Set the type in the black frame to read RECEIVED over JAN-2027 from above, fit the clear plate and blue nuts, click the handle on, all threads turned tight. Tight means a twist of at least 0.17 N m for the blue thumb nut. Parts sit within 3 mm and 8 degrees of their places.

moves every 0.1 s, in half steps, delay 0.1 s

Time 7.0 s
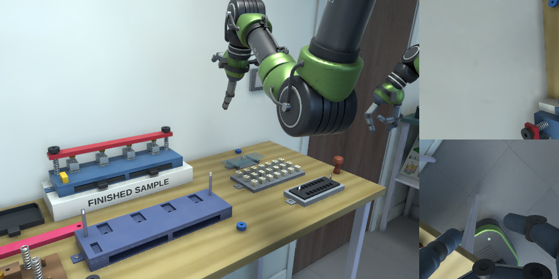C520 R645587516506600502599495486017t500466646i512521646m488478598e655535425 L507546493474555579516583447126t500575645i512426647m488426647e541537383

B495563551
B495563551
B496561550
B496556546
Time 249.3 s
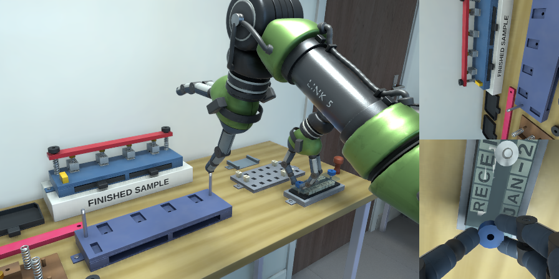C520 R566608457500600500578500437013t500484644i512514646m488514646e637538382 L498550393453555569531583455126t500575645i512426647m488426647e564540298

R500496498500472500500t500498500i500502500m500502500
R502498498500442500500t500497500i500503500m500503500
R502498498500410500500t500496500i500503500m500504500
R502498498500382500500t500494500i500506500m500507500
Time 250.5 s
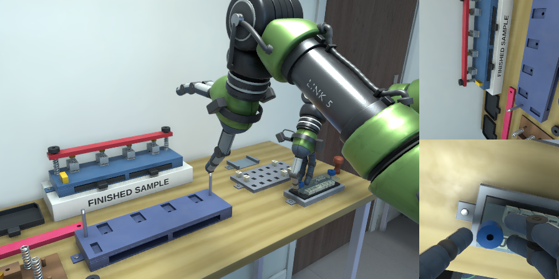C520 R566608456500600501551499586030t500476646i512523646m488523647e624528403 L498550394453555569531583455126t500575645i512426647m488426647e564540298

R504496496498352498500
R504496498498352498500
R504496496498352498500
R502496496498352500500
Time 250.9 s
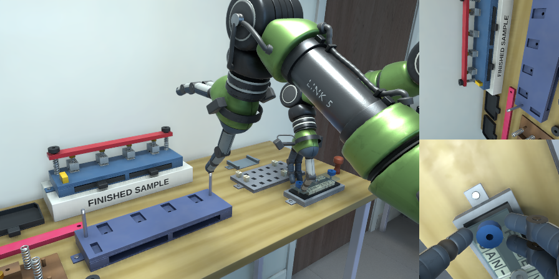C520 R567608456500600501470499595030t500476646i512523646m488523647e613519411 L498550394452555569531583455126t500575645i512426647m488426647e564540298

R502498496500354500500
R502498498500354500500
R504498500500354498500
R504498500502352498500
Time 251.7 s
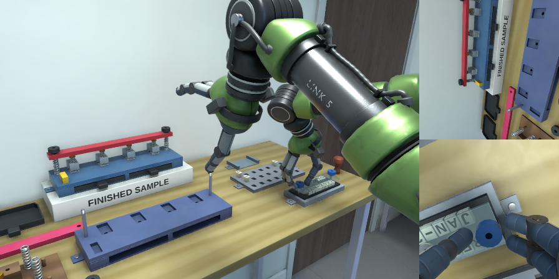C520 R566608457499600499408499460030t500476646i512523646m488523647e614527397 L498550393453555569531583455126t500575645i512426647m488426647e564540298

R502498500502352500500
R502498500502354500500
R502498498502354500500
R502498500502360502500
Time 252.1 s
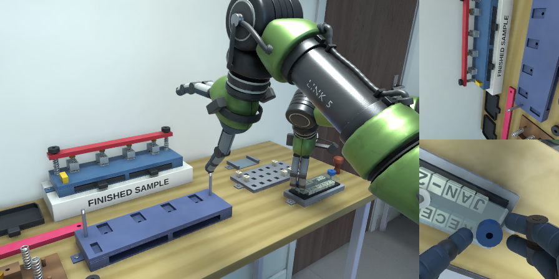C520 R566608457500600499469499405030t500476646i512523646m488523647e626534386 L498550393453555569531583455126t500575645i512426647m488426647e564540298

R502498500502370502500
R500498502502388504500
R500496502502426504500
R500498502502462502500
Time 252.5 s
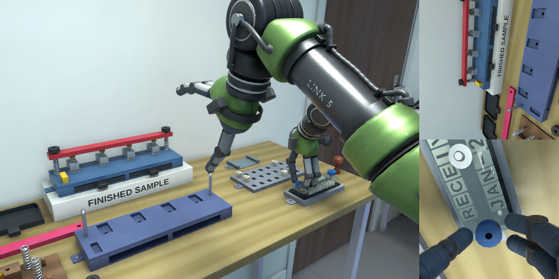C520 R566608456501600499543499410030t500476646i512523646m488523647e635537382 L498550393453555569531583455126t500575645i512426647m488426647e564540298

hold
hold
R502498498
Rt500502500i500499500m500497500
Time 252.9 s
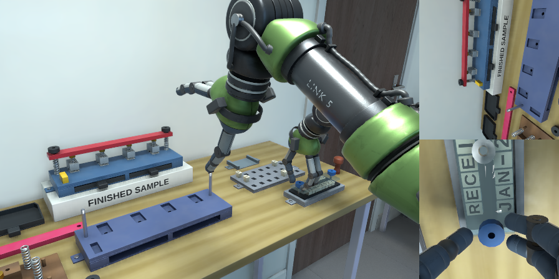C520 R566608457500600500557500418030t500476646i512523646m488523647e636538381 L498550394453555569531583455126t500575645i512426647m488426647e564540298

R502498498500502500500t500505500i500495500m500494500
R502498498500506500500t500505500
R502498498500508500500t500505500i500495500m500494500
R502498498500512500500t500502500i500499500m500498500
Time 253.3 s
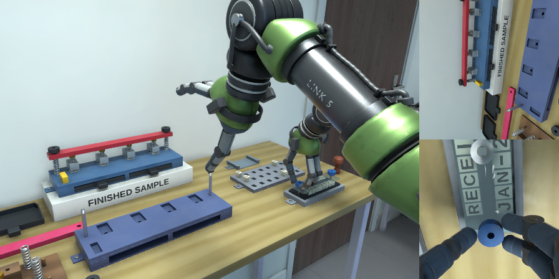C520 R566608457500600500556500417021t500480646i512519646m488518647e636538381 L498550393453555569531583455126t500575645i512426647m488426647e564540298

R502500498500522500500t500507498i500496499m500494498
R502500498500534500500t500510496i500493498m500492497
R502500498500560500500t500507497i500496498m500495498
R502500500500590500500t500507498i500495499m500494498
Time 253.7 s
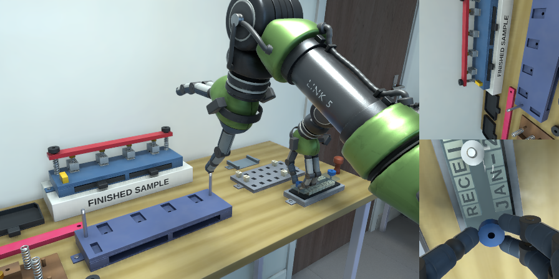C520 R566608457500600500544500410016t500483645i512517646m488516646e635538381 L498550393453555569531583455126t500575645i512426647m488426647e564540298

R504500500500618500500t500507498
R504500500502634500500t500510497i500494499m500492498
R502500498502642500500t500511496i500493498m500492497
R502500498502644498500i500494498
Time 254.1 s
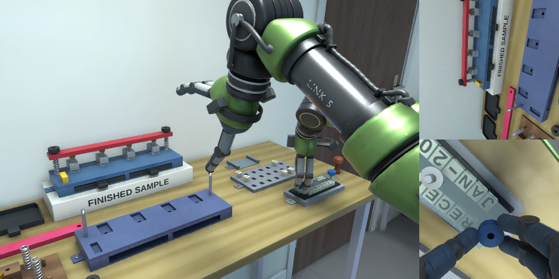C520 R567608457500600499481499402015t500483645i512516646m488515646e630536384 L498550393452555569531583455126t500575645i512426647m488426647e564540298

R502500498502646498500t500510497i500495498m500493498
R502500498500646498500t500509497m500494498
R502500498500646498500t500508497
R502498496500646498500m500495498
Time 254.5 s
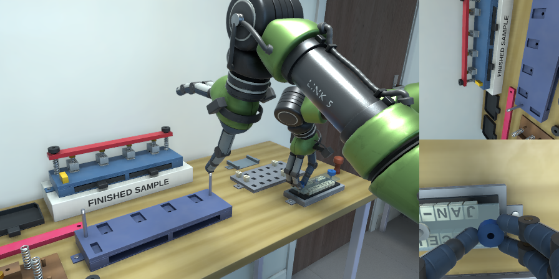C520 R567608457499600500415500448015t500483645i512516646m488515646e618530393 L498550393453555569531583455126t500575645i512426647m488426647e564540298

R502498496498644498500
R500498496498644500500
R500498496498646500500t500510496m500494498
R500498496498646502500t500511496i500494498
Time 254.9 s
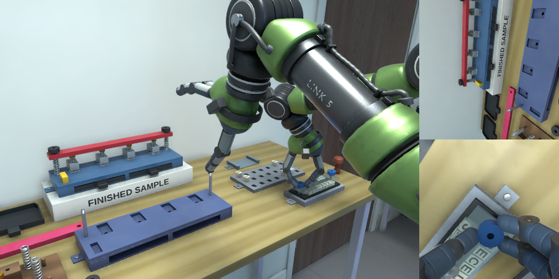C520 R567608456500600501404500527015t500483645i512515646m488515646e609521404 L498550393453555569531583455126t500575645i512426647m488426647e564540298

R500498496498646502500m500493498
R500498496498646502500t500509497i500495498m500494498
R498498498498646502500t500510496i500494498m500493497
R498498498498646500500t500511496
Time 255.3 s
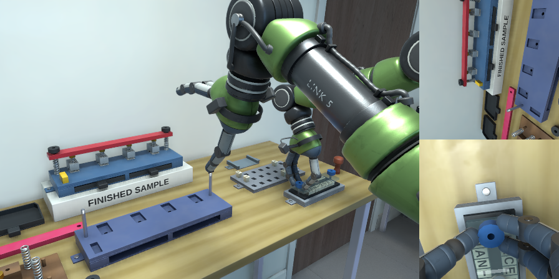C520 R567608456500600501455499589015t500483645i512515645m488515646e610517411 L498550393453555569531583455126t500575645i512426647m488426647e564540298

R498498498498646500500
R498498498498646502500t500512496i500493498m500492498
R498498500500646502500
R500498500500646502500
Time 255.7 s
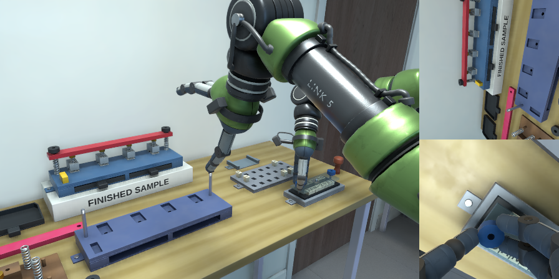C520 R566608456501600500536500593014t500484645i512515645m488515646e620524407 L498550393453555569531583455126t500575645i512426647m488426647e564540298

R500498500500644502500
R500500500500644502500t500510496i500494498
R500500500500644502500t500509497m500493497
R502500500500646502500i500495498
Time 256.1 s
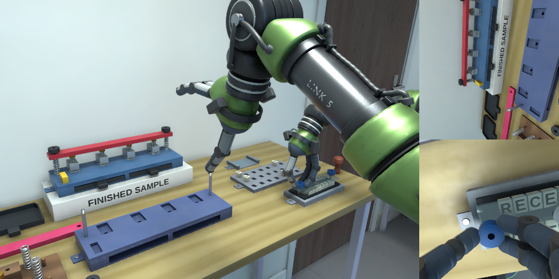C520 R566608456501600500593499537014t500484645i512515646m488515646e630533396 L498550393453555569531583455126t500575645i512426647m488426647e564540298

R502500500502642502500t500508497
R502498500502634502500m500494498
R500498500502618502500
R500498500502580502500
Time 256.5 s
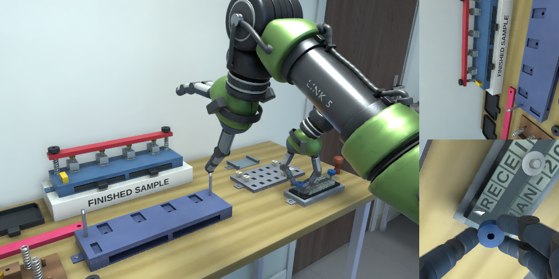C520 R566608457501600499591499459015t500483645i512515646m488515646e636537385 L498550393453555569531583455126t500575645i512426647m488426647e564540298

Rt500510497m500493498
Rt500507498i500496499m500495499
hold
Rt500506498
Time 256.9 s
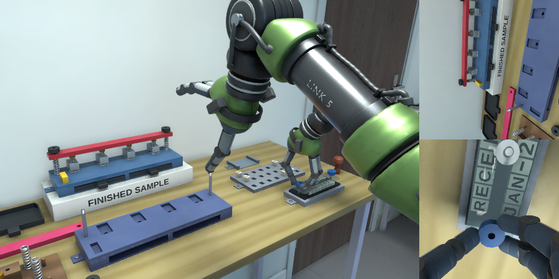C520 R566608457500600500578500437015t500484645i512516646m488516647e637538382 L498550394453555569531583455126t500575645i512426647m488426647e564540298

Rt500505498i500496499m500495498
Rt500503499i500498499m500497499
R502498498500496500500t500499500i500501500m500501500
R502498498500488500500t500499500i500502500m500502500
R500498498500478500500t500497500i500503500m500503500
R502498498500454500500t500497500i500504500m500504500
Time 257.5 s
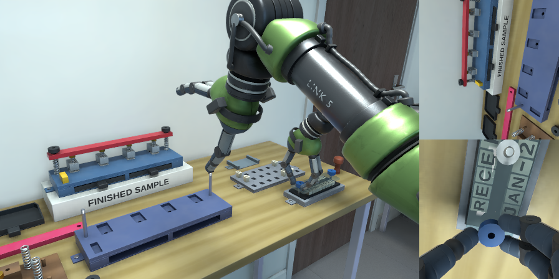C520 R566608457500600500579500439018t500482645i512517646m488517647e637538382 L498550393453555569531583455126t500575645i512426647m488426647e564540298

R502498496500424500500t500495500i500505500m500506500
R502498498500396502500i500503500
R500498498500374502500m500503500
R500498500500362502500i500501500
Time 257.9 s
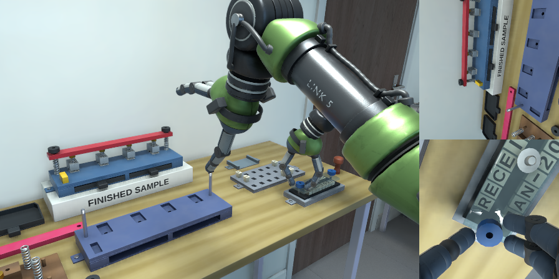C520 R567608456501600500596499471027t500478645i512522646m488522647e636537385 L498550393453555569531583455126t500575645i512426647m488426647e564540298

R498496500500356502500
R498496498498354502500
R500496498498352502500
R502496498498352502500
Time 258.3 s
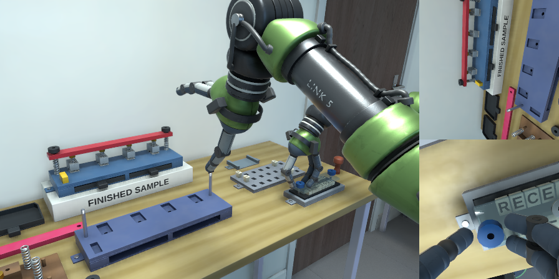C520 R566608456501600501588499548029t500476645i512522646m488523647e630533395 L498550394453555569531583455126t500575645i512426647m488426647e564540298

R502496498498352500500
R502496496498352500500
R502496496498352498500
R502496496498354498500
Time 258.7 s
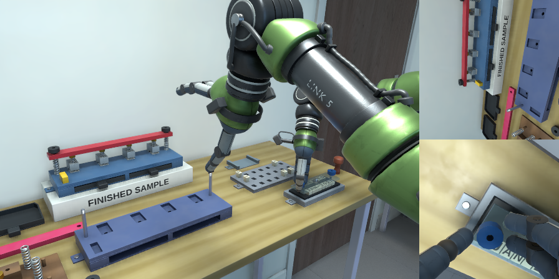C520 R567608456500600501522499598029t500476645i512523646m488523647e620524407 L498550394452555569531583455126t500575645i512426647m488426647e564540298

R502496496498354498500
R504496496498354498500
R504496496500352500500
R502496498500352500500
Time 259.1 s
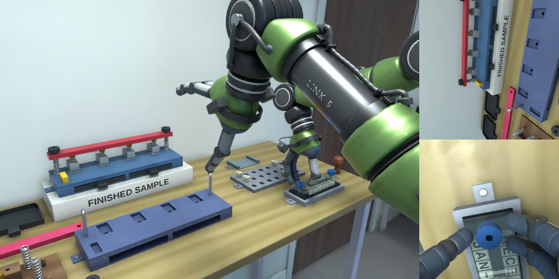C520 R567608456500600500442500582029t500476645i512523646m488523647e610517412 L498550394453555569531583455126t500575645i512426647m488426647e564540298

R502498498500352498500
R502498500500352498500
R504498500500352498500
R504498500502352498500
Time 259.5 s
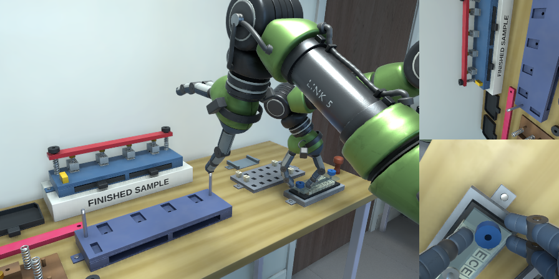C520 R566608457499600500401499511029t500476645i512523646m488523647e609521404 L498550393453555569531583455126t500575645i512426647m488426647e564540298

R504498500502354498500
R504498498502354500500
R502498498502354500500
R502498498502352500500
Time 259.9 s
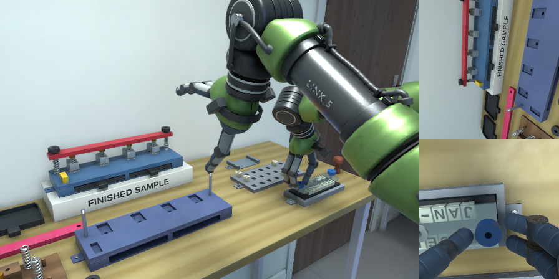C520 R566608457500600499425499434029t500476645i512523646m488523647e618530393 L498550393453555569531583455126t500575645i512426647m488426647e564540298

R502498500502352500500
R502498500502356502500
R502498500502364502500
R502498500502374502500
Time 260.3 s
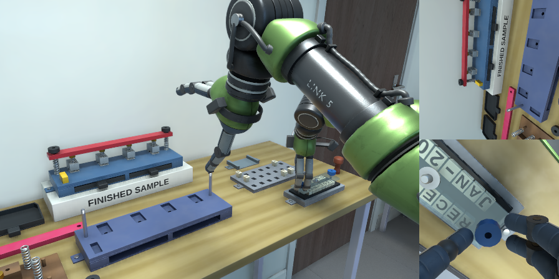C520 R566608456501600499500499400029t500476645i512523646m488523647e630536384 L498550393453555569531583455126t500575645i512426647m488426647e564540298

R500498502502406502500
R500498502502446504500
R500498502502478502500
hold
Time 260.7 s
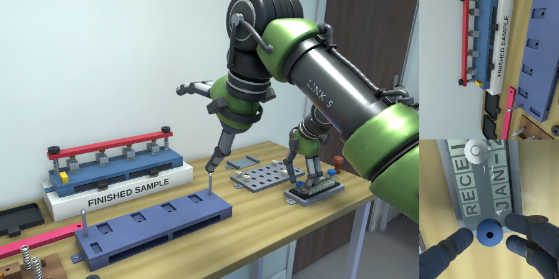C520 R566608457500600500555500416029t500476645i512523646m488523647e636538381 L498550393453555569531583455126t500575645i512426647m488426647e564540298

hold
R502498498
Rt500504500i500496500m500495500
R502498498500504500500
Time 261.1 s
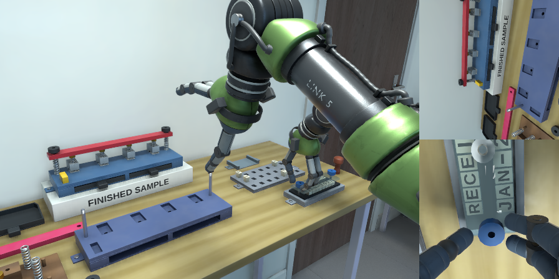C520 R566608457500600500557500418029t500477645i512523646m488523647e636538381 L498550393453555569531583455126t500575645i512426647m488426647e564540298

R502498498500506500500t500504500m500495500
R502498498500510500500t500504501i500496501m500496500
R502498498500516500500t500501500i500501500m500499500
R502500498500528500500t500507498i500495499m500494498
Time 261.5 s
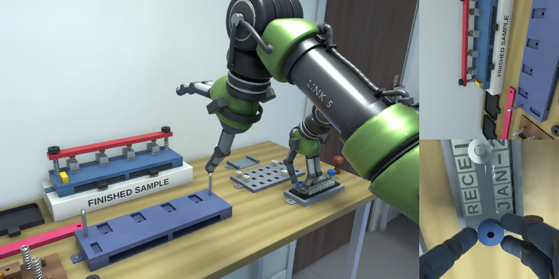C520 R566608457500600500554500416019t500481646i512518647m488517647e636538381 L498550393453555569531583455126t500575645i512426647m488426647e564540298

R502500498500546500500t500511496i500492497m500491497
R502500498500576500500t500509497m500492498
R502500500500604500500t500508497
R502500500500626500500
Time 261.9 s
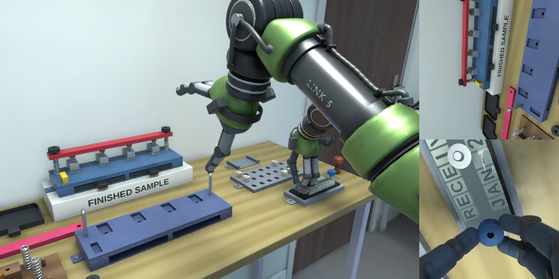C520 R566608457500600499527499404015t500483645i512517646m488514646e634537382 L498550393453555569531583455126t500575645i512426647m488426647e564540298

R502500500502638500500t500509496i500493498
R502500498502644500500t500510496m500494498
R504500498502646498500
R504500498500646498500
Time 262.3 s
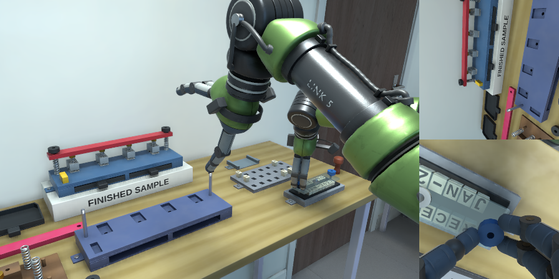C520 R567608457499600500452499412014t500484644i512517646m488514646e626534387 L498550393453555569531583455126t500575645i512426647m488426647e564540298

R504500498500646498500
R502500496500646498500i500492498
R502500496498646498500
R502498496498646498500
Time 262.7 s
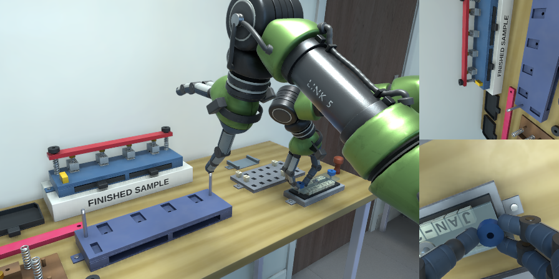C520 R567608457499600501403499476014t500483644i512516646m488513646e614527397 L498550393453555569531584455126t500575645i512426647m488426647e564540298

R502498496496646500500i500493498
R500498496498646500500
R500500494496646500500
R500500494498646500500
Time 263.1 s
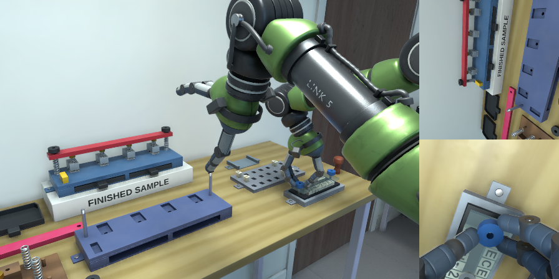C520 R567608457500600501417499555014t500483644i512516646m488513646e608518408 L498550393453555569531583455126t500575645i512426647m488426647e564540298

R500498496498646502500
R498500496498646502500
R498500496498646504500
R498500498498646504500
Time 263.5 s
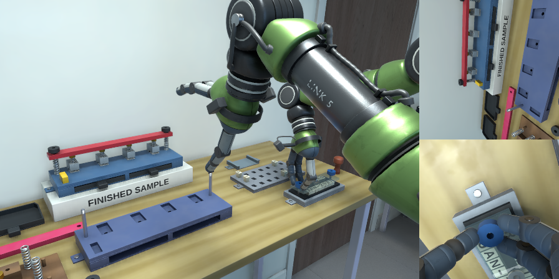C520 R567608456501600501484499599014t500483644i512516646m488513646e613519411 L498550393453555569531583455126t500575645i512426647m488426647e564540298

R498500498498646504500
R498498498498648504500
R498498500500648504500
R498500500500648504500
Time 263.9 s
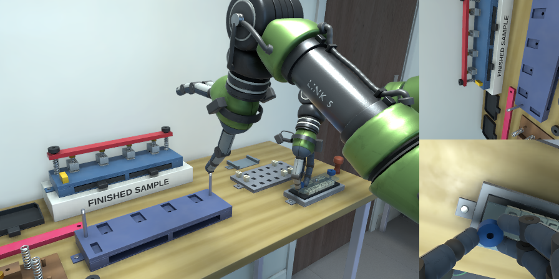C520 R567608456502600500562499579014t500483644i512516646m488513646e624528404 L498550393453555569531583455126t500575645i512426647m488426647e564540298

R498500500500646504500
R500500502502646504500
R500500502502646504500
R500498500502640504500
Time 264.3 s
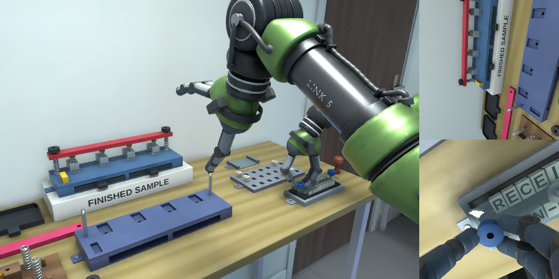C520 R566608456502600499600498507014t500483644i512516646m488513646e633535391 L498550393453555569531583455126t500575645i512426647m488426647e564540298

R500500500504630504500
R498498502504600504500
R498498502504560504500
hold
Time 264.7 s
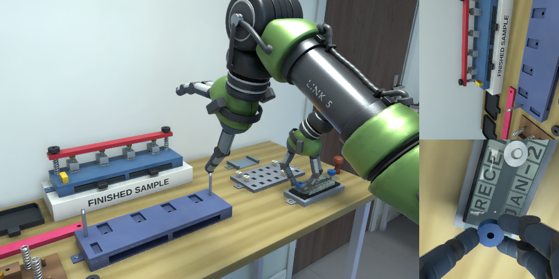C520 R566608456501600499582499443014t500483644i512516646m488514646e636537383 L498550393453555569531583455126t500575645i512426647m488426647e564540298

hold
Rt500509497
hold
Rt500506498i500495498m500495498
Rt500502500i500498500m500499500
Rt500499500i500501500m500501500
Rt500498500i500502500m500502500
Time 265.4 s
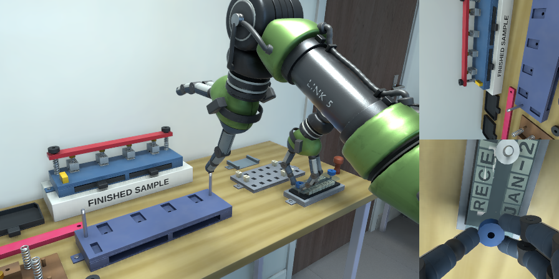C520 R566608457500600500578500437016t500483645i512518647m488515646e637538382 L498550393453555569531583455126t500575645i512426647m488426647e564540298

R502500498t500496500i500503500m500503500
Rt500495500i500504500m500505500
Rt500491500i500510500m500513500
Rt500492500i500508500m500511500
Rm500508500
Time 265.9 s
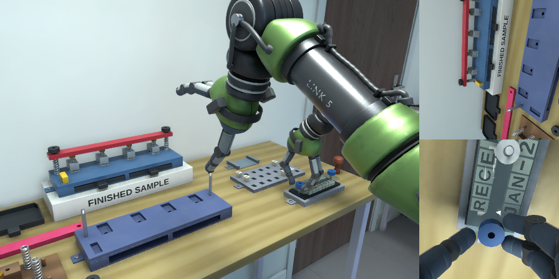C520 R566608457500600500578500437027t500478645i512522647m488520646e637538382 L498550394453555569531583455126t500575645i512426647m488426647e564540298

Rt500497501i500502500
hold
R502498500
R502494500
R502480498502502502500
